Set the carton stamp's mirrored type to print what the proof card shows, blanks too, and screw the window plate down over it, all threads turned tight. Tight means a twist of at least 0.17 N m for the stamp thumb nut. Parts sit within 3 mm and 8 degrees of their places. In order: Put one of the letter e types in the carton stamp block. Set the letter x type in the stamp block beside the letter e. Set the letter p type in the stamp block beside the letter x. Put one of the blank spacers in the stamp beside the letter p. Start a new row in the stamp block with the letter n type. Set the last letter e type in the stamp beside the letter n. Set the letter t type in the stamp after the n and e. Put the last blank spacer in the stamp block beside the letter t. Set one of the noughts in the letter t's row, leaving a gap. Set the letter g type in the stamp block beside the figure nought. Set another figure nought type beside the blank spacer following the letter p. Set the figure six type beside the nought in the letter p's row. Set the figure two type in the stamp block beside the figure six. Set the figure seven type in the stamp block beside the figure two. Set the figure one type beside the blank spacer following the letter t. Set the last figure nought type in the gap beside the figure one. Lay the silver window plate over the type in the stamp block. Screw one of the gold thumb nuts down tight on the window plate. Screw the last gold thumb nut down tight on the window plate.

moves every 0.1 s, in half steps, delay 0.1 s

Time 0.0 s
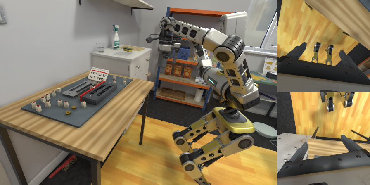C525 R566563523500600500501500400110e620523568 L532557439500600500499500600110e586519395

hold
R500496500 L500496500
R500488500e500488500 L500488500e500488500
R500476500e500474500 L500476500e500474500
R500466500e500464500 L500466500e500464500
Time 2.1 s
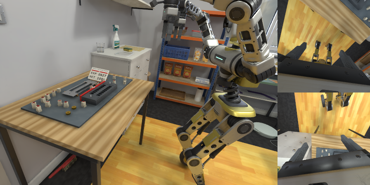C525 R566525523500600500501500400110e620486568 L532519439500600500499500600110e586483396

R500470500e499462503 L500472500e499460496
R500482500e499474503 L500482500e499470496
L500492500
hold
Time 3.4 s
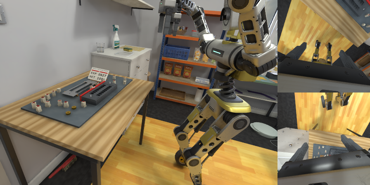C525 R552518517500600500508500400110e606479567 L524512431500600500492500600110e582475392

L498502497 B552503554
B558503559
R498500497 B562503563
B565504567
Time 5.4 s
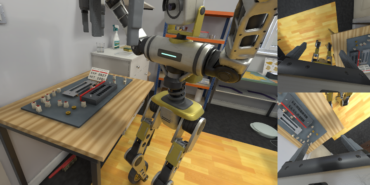C525 R451518410500600500572500430110e458479481 L486513327500600500428500570110e555475334

L501500497 B507500558
L502500499 B508500566
B508500570
R501500497 L502500499 B507501571
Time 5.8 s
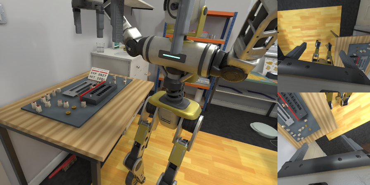C525 R453518389500600500583500444110e448479463 L503513314500600500417500556110e568475333

B507501569
B507500563
B506500553
B504500542
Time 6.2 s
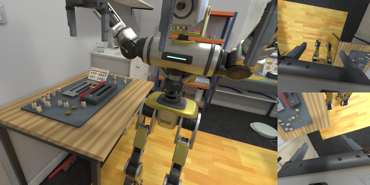C525 R460518367500600500593500462110e440478437 L524513304500600500407500538110e585475336

R499500503 L498500501 B502500529
B501500514
R498500504 L497500502
hold
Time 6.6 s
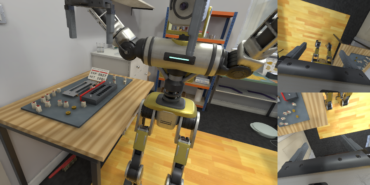C525 R464518361500600500595500469110e438478426 L532513301500600500405500531110e591475339

hold
hold
hold
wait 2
R496500498500504500500
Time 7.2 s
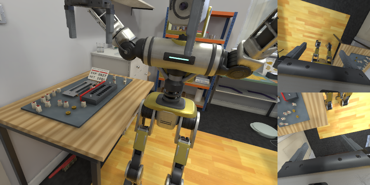C525 R464518361500600500595500469110e438479427 L532513302500600500405500531110e591475339

R488502493497510499500e490510499
R478504488495520496500e482520498
R467508483494530494500e474528498
R457510478491540494500e469536497
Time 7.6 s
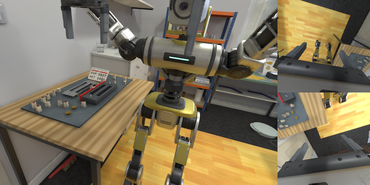C525 R460519359502600497591497459110e436481426 L532513302500600500405500531110e591475339

R446514476490550492500e463546498
R432520478491560489500e461556502
R419528479491570487500e460566505
R409538481492578484500e461572509
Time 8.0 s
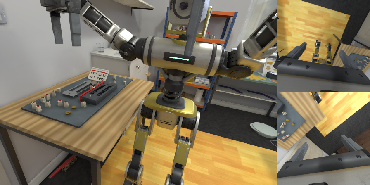C525 R449522355505599490571489431110e428491426 L532513302500600500405500531110e591475339

R397548489493588483500e465576516
R387558503496596483500e469582523
R380568517499602481500e476588528
R376578534503608479500e483588535
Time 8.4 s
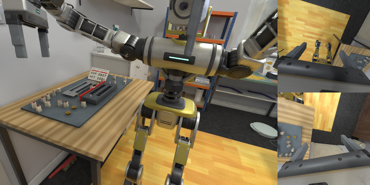C525 R427532353508598480512480403110e420507429 L532513302500600500405500531110e591475339

R378588552507612481500e490582540
R383594570509612482500
R391596589512610485500
R403596603513606487500e512568554
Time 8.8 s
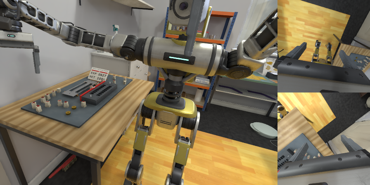C525 R397554366506598479425490434110e418526438 L532513302500600500405500531110e591475339

R417592613517602489500e518556553
R431584620518594491500e522546551
R446574617517584493500e524540547
R459562609517574496500e522528541
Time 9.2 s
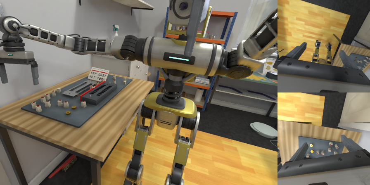C525 R380573391502599488400502503110e422539450 L532513302500600500405500531110e591475339

R472550595516562499500e522522536
R483536579513548501500e520520530
R490524557510534501500e513510520
R493514533504520499500
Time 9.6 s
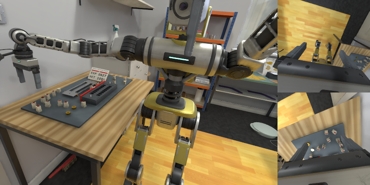C525 R375583409500600497409501542110e427544458 L532513302500600500405500531110e591475339

R496506512
hold
hold
R502500499
R500506500502500499460
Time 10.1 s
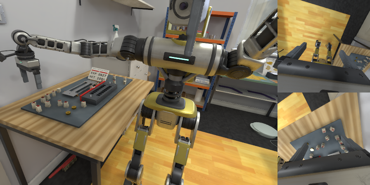C525 R374585414500600499414500550110e428545460 L532513302500600500405500531110e591475339

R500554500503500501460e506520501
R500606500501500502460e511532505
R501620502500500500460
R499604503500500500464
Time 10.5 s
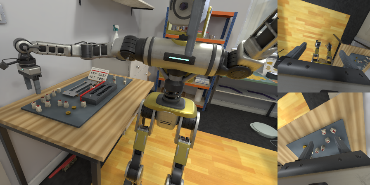C525 R374596414500600501414500550066e429548460 L532513302500600500405500531110e591475339

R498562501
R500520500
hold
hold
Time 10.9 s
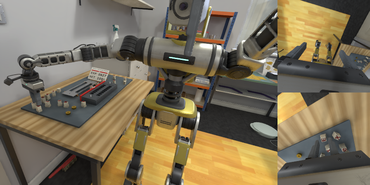C525 R374611414500600501413500550030e429550460 L532513302500600500405500531110e591475339

hold
R506500501500496500500
R512500504500494500500
R519500507500490500500e516518513
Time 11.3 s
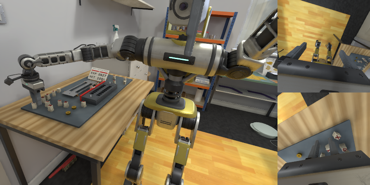C525 R374611414500600501413500550030e430551460 L532513302500600500405500531110e591475339

R524500508499488498500e519526514
R521500506499490498500e518522512
R515500504500492500500
hold
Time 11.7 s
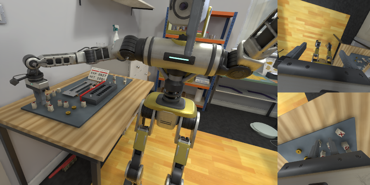C525 R378611416500600500410500543030e433555463 L532513302500600500405500531110e591475339

hold
hold
R508500502500496500500
R517500503500490500500
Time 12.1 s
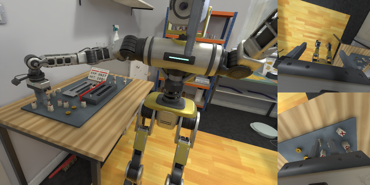C525 R380611416500600500409500541030e434555464 L532513302500600500405500531110e591475339

R528500506500482500500
R533500507500476500500
R529502507500480500500
R519500504500486500500
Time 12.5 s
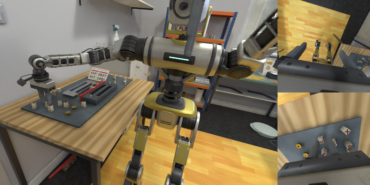C525 R385611417500600500404500529030e437557467 L532513302500600500405500531110e591475339

R508500502
R503500501
hold
hold
R500520500e504516495
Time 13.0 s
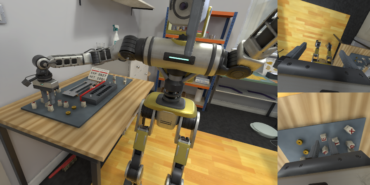C525 R388611418500600500403500523030e439557469 L532513302500600500405500531110e591475339

R500538500499502498500e506528491
R500536500e506520494
R500524500e502510496
R500514500
